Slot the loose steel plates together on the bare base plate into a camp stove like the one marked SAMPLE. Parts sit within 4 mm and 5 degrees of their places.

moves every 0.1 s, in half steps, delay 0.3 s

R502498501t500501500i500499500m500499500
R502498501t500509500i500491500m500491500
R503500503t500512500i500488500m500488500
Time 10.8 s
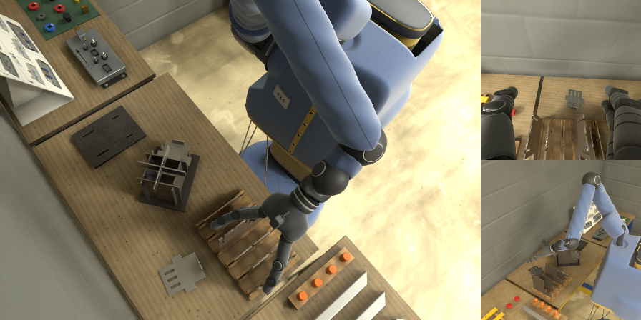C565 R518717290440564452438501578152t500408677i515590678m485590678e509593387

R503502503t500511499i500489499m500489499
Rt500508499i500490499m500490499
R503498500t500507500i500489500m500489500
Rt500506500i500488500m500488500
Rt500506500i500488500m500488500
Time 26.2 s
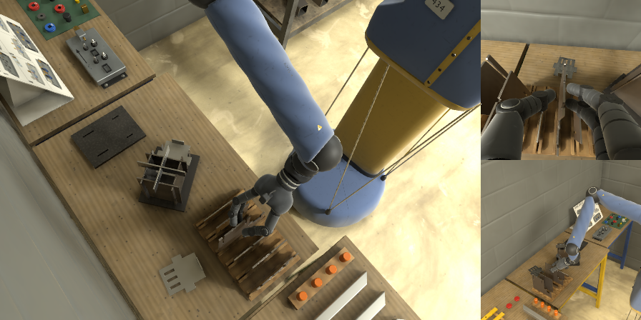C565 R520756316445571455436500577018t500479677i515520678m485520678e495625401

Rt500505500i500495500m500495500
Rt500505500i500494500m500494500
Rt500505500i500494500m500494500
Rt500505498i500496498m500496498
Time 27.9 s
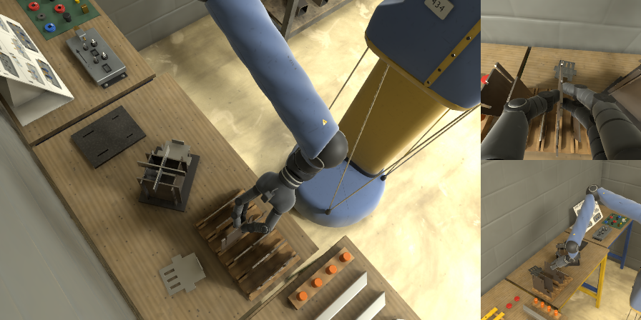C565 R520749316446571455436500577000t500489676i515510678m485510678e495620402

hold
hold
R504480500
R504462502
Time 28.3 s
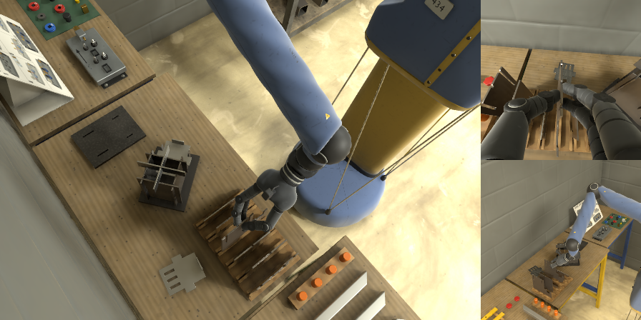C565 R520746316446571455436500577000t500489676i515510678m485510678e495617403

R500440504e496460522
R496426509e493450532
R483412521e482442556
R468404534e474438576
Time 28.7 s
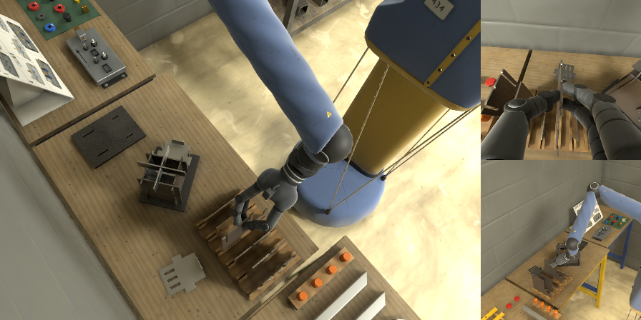C565 R520743316446571455436500577000t500489676i515510678m485510678e495615403

R455408547e467444597
R444420555e462458611
R435434562e458474624
R429446568502500501500e460486629
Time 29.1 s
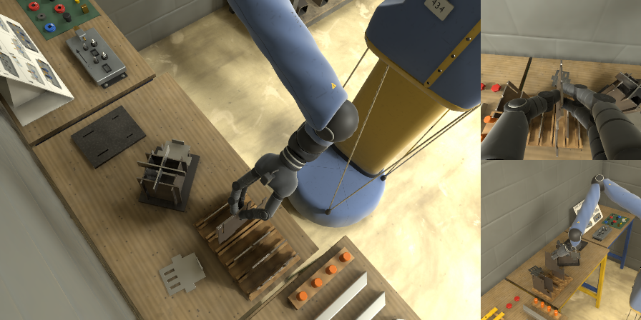C565 R516726320446571455436500577000t500489676i515510678m485510678e493602413

R428458572e462496635
R428464572e466504639
R427472574500502500500e469514643
R424476574e473524647
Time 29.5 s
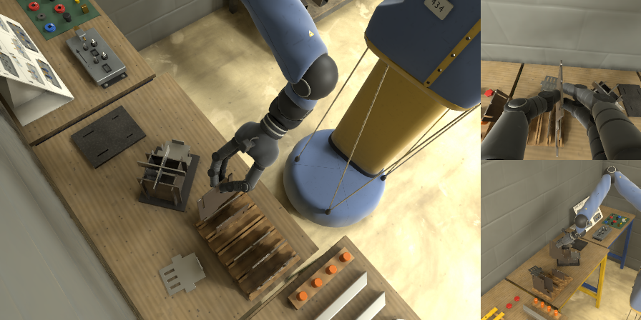C565 R502712333445571455436499577000t500489676i515510678m485510678e485595438

R423480576e481530646
R422484578501500503500
R423488576
R424492574e500546638
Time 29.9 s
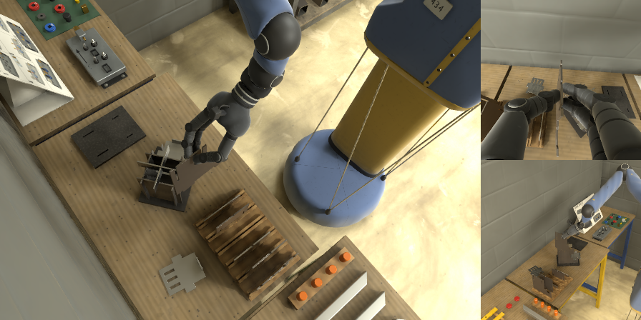C565 R487708346445571456437499577000t500489676i515510678m485510678e479596467

R422492574500502500500e507544632
R424494574e513546629
R424498574e515568625
R423502576501500503500e519580622
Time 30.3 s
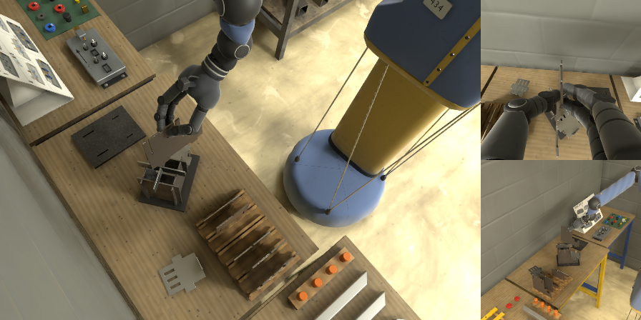C565 R468706365445571457437498578000t500489676i515510678m485510678e477603496

R422506578e524572611
R423508576e529554601
R425512573
R427518574499502502500
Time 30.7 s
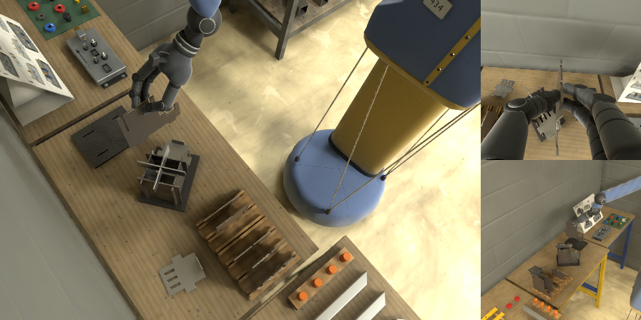C565 R450706381444571458438497578000t500489676i515510678m485510678e480615521

R428526572
R429534570
R433548565e523532549
R440560560
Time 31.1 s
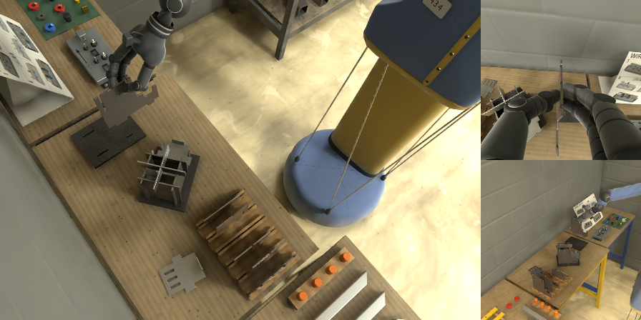C565 R435710395444571458438497578000t500489676i515510678m485510678e487625540

R452570550
R465578541
R478570527
R491554514
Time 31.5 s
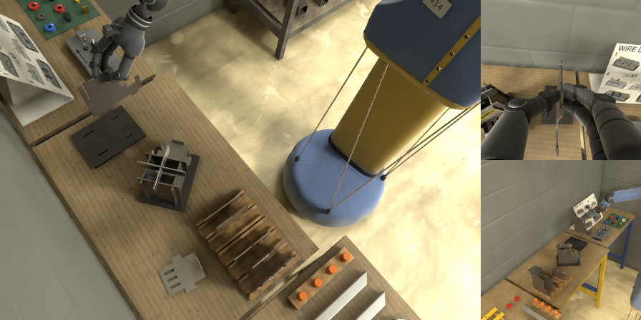C565 R418722411443571459438497579000t500489676i515510678m485510678e492632550

R501536503
R504524500
R504514500
R504506500500500500500
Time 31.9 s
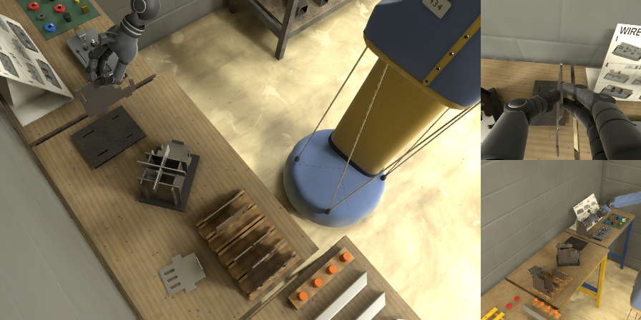C565 R411736417443571459438496579000t500489676i515510678m485510678e492636552

R504500500
R504498500
hold
hold
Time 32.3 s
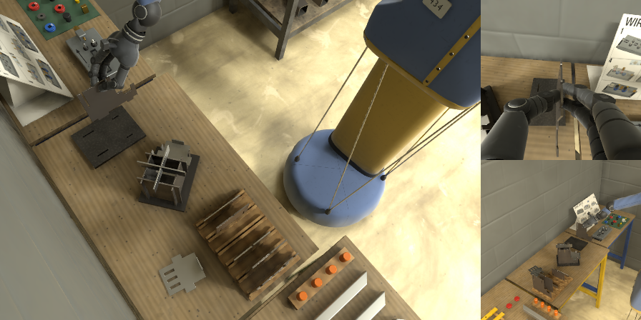C565 R411742418443571459438496579000t500489676i515510678m485510678e492637551

R504494500
hold
hold
R496498494
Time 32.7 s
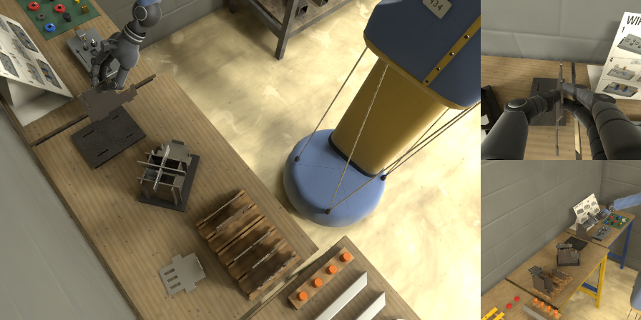C565 R411743418443571459438496579000t500489676i515510678m485510678e492637550

R485504486
R473510478501500503500
R468514474501502503500
R466514470501502503500
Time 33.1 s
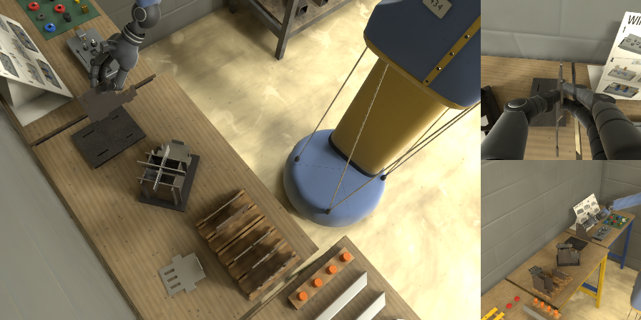C565 R410744416443571459438496579000t500489676i515510678m485510678e491637549

R467514471501502503500
R472514475
R479514483
R487512489
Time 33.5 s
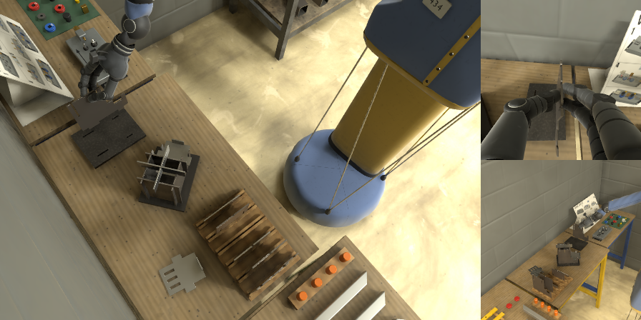C565 R403748412442571460439495579000t500489676i515510678m485510678e486637541

R495508496
R503504499
R505502498
R504498500
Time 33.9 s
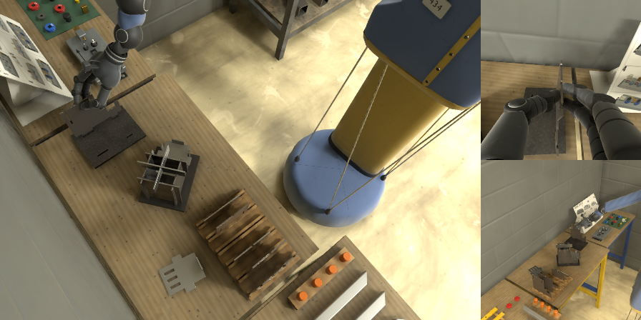C565 R397753407442571460440495579000t500489676i515510678m485510678e483637533

R504496500
hold
R504494500
hold
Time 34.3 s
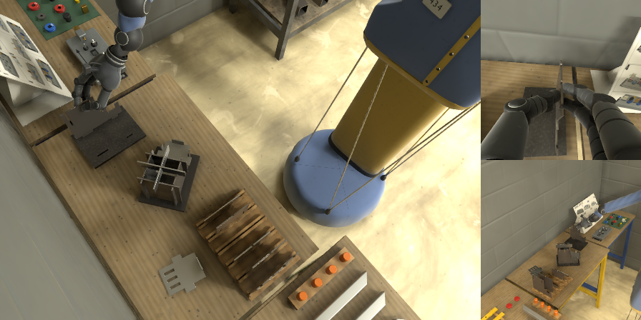C565 R397754407441571460440495579000t500489676i515510678m485510678e482638532

Rt500521489i500481491m500481491
hold
hold
hold
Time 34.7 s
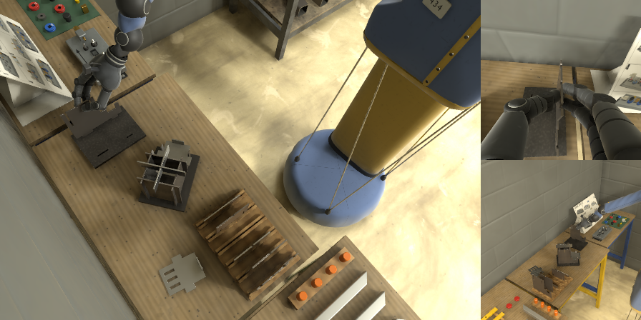C565 R397755407441571460440495579000t500489676i515510678m485510678e482638532

R504490500
hold
hold
hold
hold
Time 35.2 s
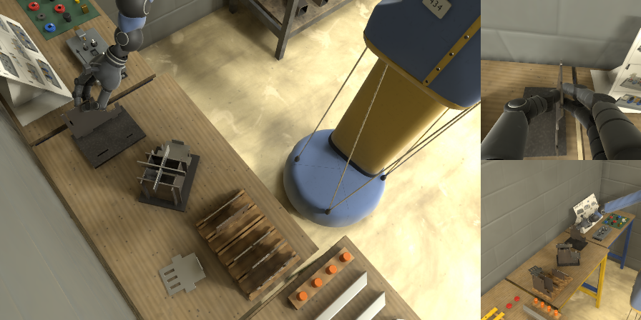C565 R397755407441571460439495579000t500489676i515510678m485509678e482638532

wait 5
R504494502
hold
hold
R504496500
R504500500
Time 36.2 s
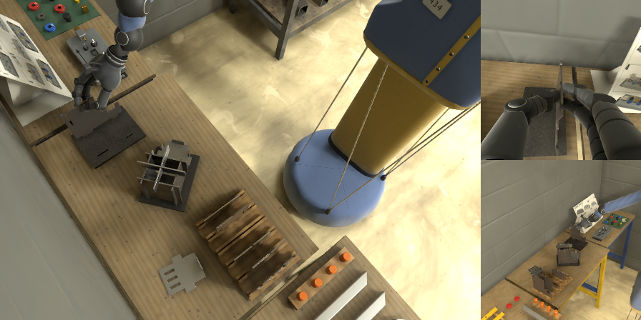C565 R397755407441571460440495579000t500489676i515510678m485509678e482638532

R504504502
R504506502
R504506500
R504506500
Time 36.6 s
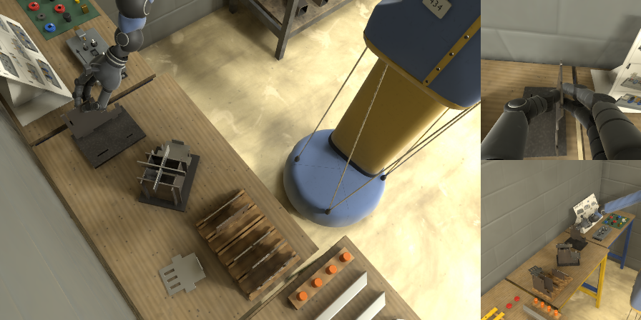C565 R397755407441571460440495579000t500489676i515510678m485509678e482638532

hold
hold
hold
R502500501t500516492i500486493m500486493
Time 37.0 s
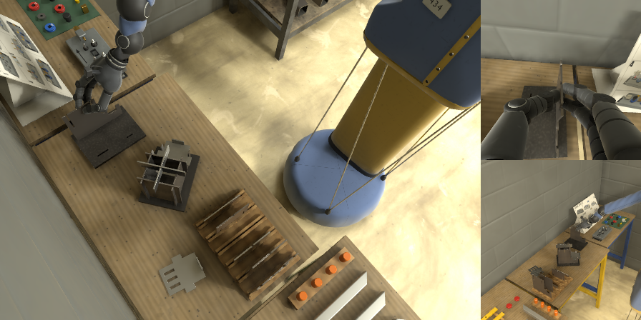C565 R397758407441571460439495579000t500489676i515510678m485509678e482639531

Rt500506498i500495498m500495498
Rt500499500i500501500m500501500
Rt500498500i500502500m500502500
Rt500497500i500503500m500503500
R503498499t500496500i500504500m500504500
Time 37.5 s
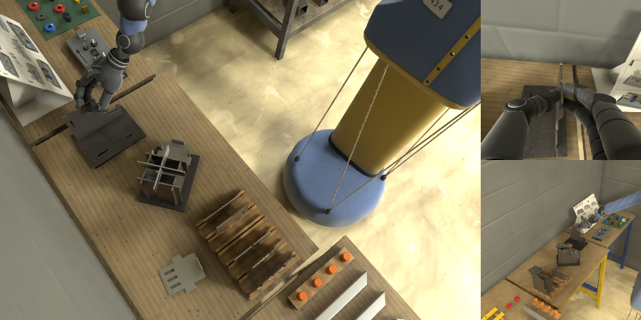C565 R398758407441570460440495579000t500489676i515510678m485510678e482639531

Rt500491500i500508500m500508500
Rt500493500
Rt500496500
hold
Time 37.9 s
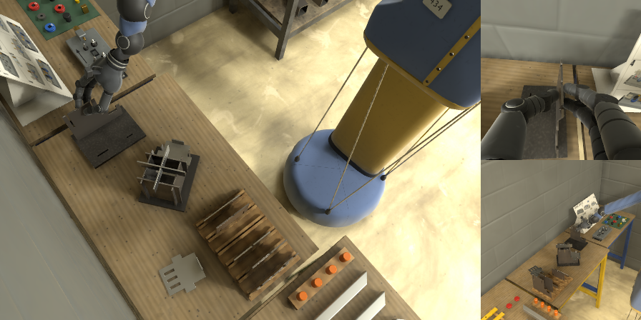C565 R397758407441571460439495579007t500485676i515514678m485514678e482639531

hold
hold
R503482499
R503464499
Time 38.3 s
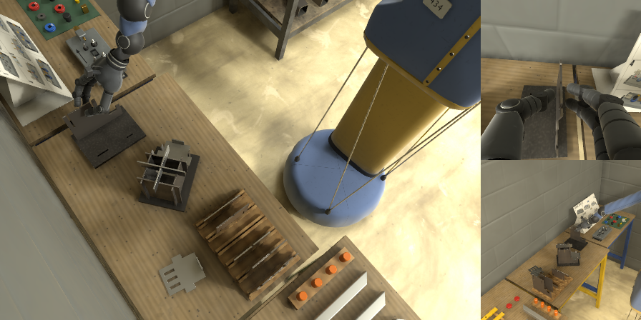C565 R397758407441571460440495579018t500479676i515520678m485520678e482639531

R504440500
R512428494
R535428473
R564442451
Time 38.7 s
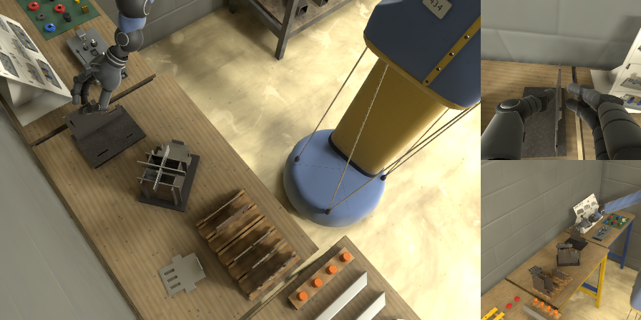C565 R397754407441571460440495579018t500479676i515520678m485520678e482639532

R581458433e484482464
R588472429e481482453
R591478426e482486449
R592484429e480492444
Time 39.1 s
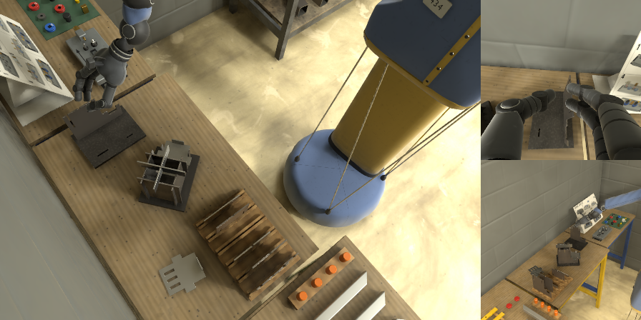C565 R406741400441570460439495579018t500479676i515520678m485520678e483636534

R590486428500498500500e478490436
R590486428e481488433
R590486428e479488423
R593490427499500497500e481492420
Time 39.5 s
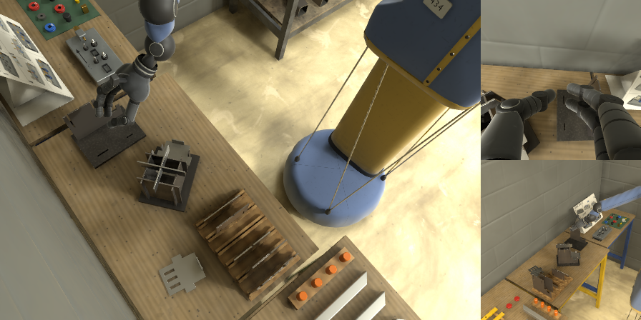C565 R424737385441570460439495579018t500479676i515520678m485520678e479632524

R592490429e483492416
R591492431e486486409
R590492428500498500500e487490403
R591494426e491494398
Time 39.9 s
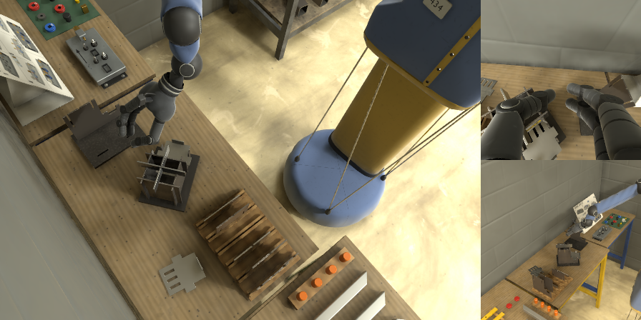C565 R443736370442570459439496579018t500479676i515520678m485520678e475629508

R590494428e496494394
R592494429499500497500e499488386
R592494429
R592494429
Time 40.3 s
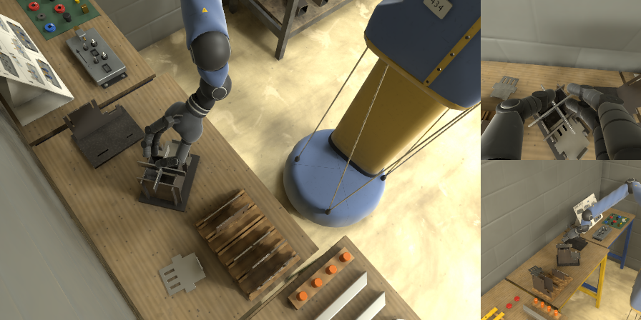C565 R462735354443570458438497578018t500479676i515520678m485520678e472627487

R592496429500500500500
R590496428500498500500e521496383
R590496428e527494384
R592494429500500500500e533496381
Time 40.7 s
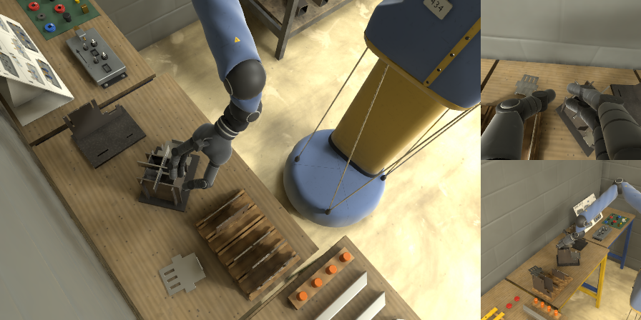C565 R480734339444571457438498578018t500479676i515520678m485520678e473624462

R592496429e539498383
R592498429500500500500e543500388
R592500429e548504390
R592498429500500500500e551508394
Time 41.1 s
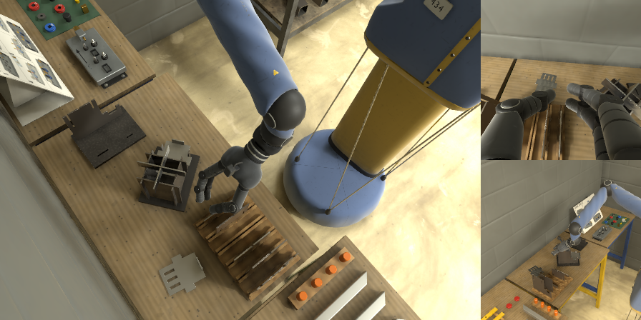C565 R497734326445571456437499577018t500479676i515520678m485520678e479623435

R592498429e556508398
R590500428e561504401
R588502432e576476397
R585500434e580466403
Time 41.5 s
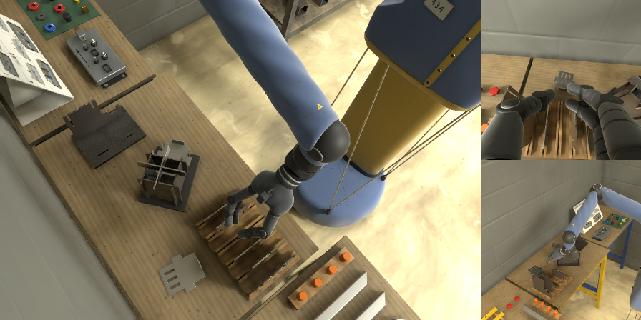C565 R518734308445571456437499577018t500479676i515520678m485520678e490623410

R573502444e577460419
R558504457498500499500e571452436
R541504471e557454454
R527502482e539474470
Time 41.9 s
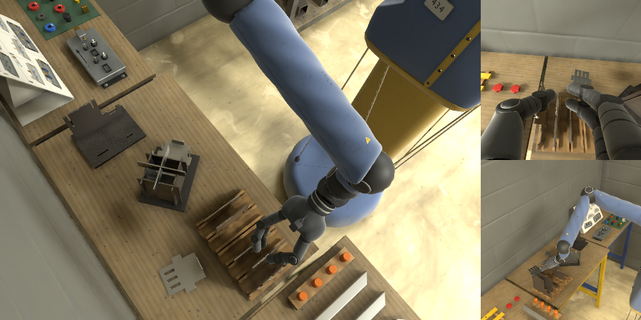C565 R535735294445571456437499577018t500479676i515520678m485520678e506619388

R517504488e519494485
R512504493
R509504495
R508502497
